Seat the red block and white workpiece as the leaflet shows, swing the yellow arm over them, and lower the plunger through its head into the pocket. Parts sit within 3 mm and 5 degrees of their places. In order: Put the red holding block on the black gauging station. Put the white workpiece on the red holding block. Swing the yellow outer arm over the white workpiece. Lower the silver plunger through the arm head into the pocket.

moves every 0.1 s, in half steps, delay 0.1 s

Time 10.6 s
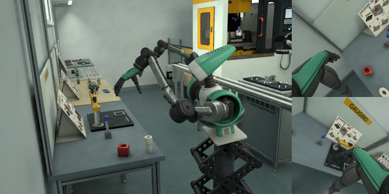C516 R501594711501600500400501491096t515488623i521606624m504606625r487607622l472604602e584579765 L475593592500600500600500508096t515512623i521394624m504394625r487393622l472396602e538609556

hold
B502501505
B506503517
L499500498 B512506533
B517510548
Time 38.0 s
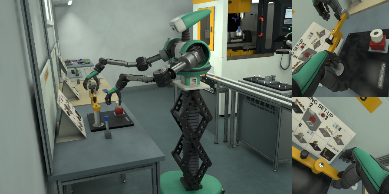C516 R391625765501600499404500471070t515504624i521589625m504590625r488590622l472591609e489589810 L438644720498600500592502460064t515493624i521414626m504413626r488413622l473411609e522587651

L488494387499478498500e531486456
L485492386500476500500e529484460
L484494384500476500500e527486465
L483494385499476498500e524488472
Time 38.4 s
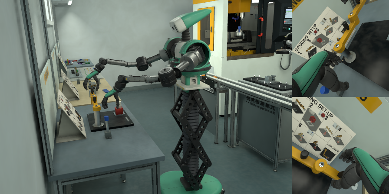C516 R391625765501600499404500471070t515504624i521589625m504590625r488590622l472591609e489588810 L435643697499600500597501475064t515493624i521414626m504413626r488413622l473411609e529585642

L483494389499478498500e520490478
L485494397499480498500e518492482
L489496422500484500500e511492487
L492496450500490500500
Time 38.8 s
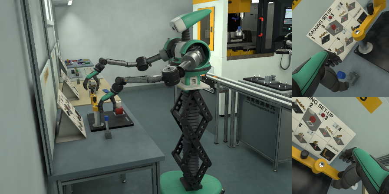C516 R391625765501600499404500471070t515504624i521589625m504590625r488590622l472591609e489588810 L432642674500600500600500491064t515493624i521414626m504413626r488413622l473411609e533583637

L497498477
L500498491498498501500
hold
hold
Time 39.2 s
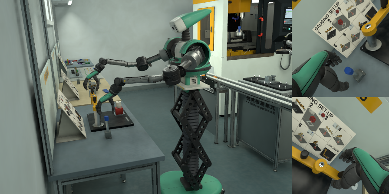C516 R391625765501600499404500471070t515504624i521589625m504590625r488590622l472591609e489588810 L431641668500600500600500495064t515493624i521414626m504413626r488413622l473411609e534582636

hold
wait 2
L499498503
hold
hold
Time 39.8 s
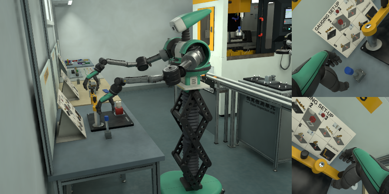C516 R391625765501600499404500471070t515504624i521589625m504590625r488590622l472591609e489588810 L431641668500600500600500496064t515493624i521414626m504413626r488413622l473411609e534582636

hold
R499512498t500506500i500494500m500494500r500495500l500495501 L498506505t500494500i500505500m500506500r500505500l500504500
R499528498t500511500i500489500m500489500r500489500l500489501 L496518509t500488500i500511500m500511500r500511500l500509500
R499554498501500502500t500512500i500488500m500488500r500488500l500488500 L495536512502500499500t500488500i500512500m500512500r500512500l500510500
R500568500t500511500i500488500m500488500r500488500l500490499 L494548510t500489500i500512500m500513500r500512500l500510499
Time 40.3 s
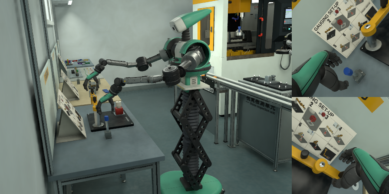C516 R391627764501600499404500471059t515510624i521583625m504584625r488585622l473585610e489589810 L430643669500600500600500495053t515487624i521419626m504419626r488418622l473417610e533583637

R500564500t500510500i500488500m500488500r500488500l500490500 L497544508t500490500i500513500m500513500r500512500l500510500
R498544501t500509500i500488500m500488500r500488500l500488500 L499530503t500491500i500513500m500513500r500513500l500511500
R500522500t500510500i500489500m500488500r500488500l500489500 L501514502t500490500i500506500m500506500r500511500l500512500
Rt500497500i500494500m500494500r500495500l500495500 Lt500498500m500502499l500505500
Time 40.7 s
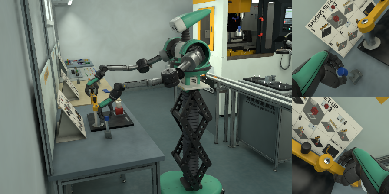C516 R390639764500600499404500471031t515522625i521568626m504568625r488569622l472570609e490593808 L430651670501600500600499496024t515474625i521435626m504436626r488435622l473430609e532586639

Rt501513497i500494498m501498499r500498499l500497500 Lt501487496i499508497m501504497r500504500l500506500
Rt503529491i500489496m501497497r500497499 Lt503475490i499516494m501509496l500504500
Rt504540485i500485494m501494497r500495498 Lt504465485i499520492m501511496
Rt504536486i499483494m500492497 Lt504467486
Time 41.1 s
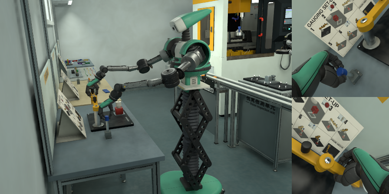C516 R391640764500600499404500471027t515523624i521565625m504565625r488565622l472563609e490593808 L430652671500600500600500496020t515472624i521437625m504437625r488442622l472439609e532586639

Rt504537485i499480493m500489496l500498500 Lt503475490i499516494m500509496
Rt504537486 Lt502479492i499514495
hold
R504500500 L500492500m501509497
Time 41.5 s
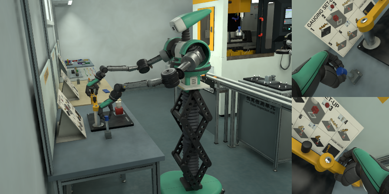C516 R391640764500600499404499470026t515524624i521565626m504565625r487565622l472562609e490593808 L430652671500600500600500496019t515471624i521437625m503436625r488442622l473440609e532586639

R513500502500502500500 L500478500
R525500505500504500500 L500450500
R538500507500506500500 L500420500
R554500508500508500500 L504404500t502476492i499515495e503460480
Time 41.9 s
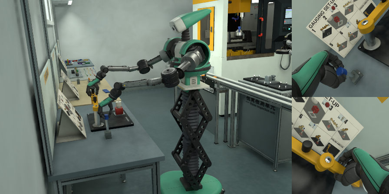C516 R393640765499600500404499472026t515524624i521565626m504565625r487565622l472561609e492595811 L429648671500600500600500496019t515471623i521437625m504436626r488442622l473440609e532585639

R566500506499510498500 L512406496500496500500t503473490i499517494m501510496
R580500501499510498500 L527430491500490500500t503470488i499519493m501511495
R587500493500510500500t500536485i499478491 L544460486500484500500t503469487i498520492m501512495
R592500481500510500500e539522545 L553486481499482498500
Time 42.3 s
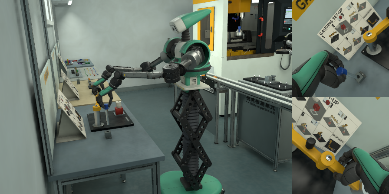C516 R405640767500600499402499478025t519525624i521566626m504564625r487562621l472561609e498601821 L432631670500600500600500499019t515471623i522437625m504436626r488442622l473440609e534578634

R593500471499510498500e534518534 L547496482499484498500
R594500460499508498500t498535486i500476492 L532498488500490500500
R589500451499508498500 L514500493
R581500444499506498500
